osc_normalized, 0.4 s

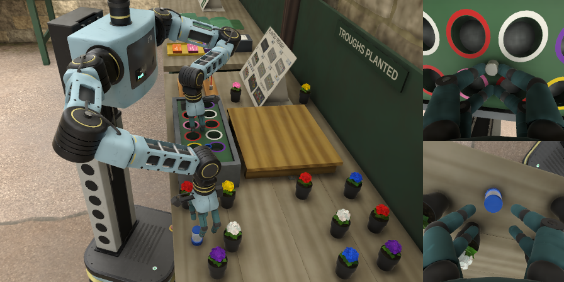R 425 -329 74, 0 0 -100, -63 78 0, 48, tips 19 -33 131, 19 32 131, -19 32 131, -19 -32 131. L 274 79 114, 5 14 -99, 43 -90 -10, 12, tips 18 12 130, 19 -16 131, -19 -5 131, -19 6 130. Base. Camera 620 -992 862, -21 78 -59, 96 28 2

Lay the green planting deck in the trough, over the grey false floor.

[0.000, 0.000, 0.000, 0.000, 0.000, 0.000, 0.13, 0.000, 0.000, 0.000, 0.000, 0.000, 0.000, 0.000, 0.000, 0.000, 0.000, 0.000, 0.000, 0.000, 0.000, 0.000, 0.000, 0.000, 0.000, 0.38, 0.000, 0.107, 0.017, 0.000, -0.129, 0.019, 0.000, -0.161, 0.027, 0.000, 0.157, 0.027, 0.000, 0.000, 0.000]
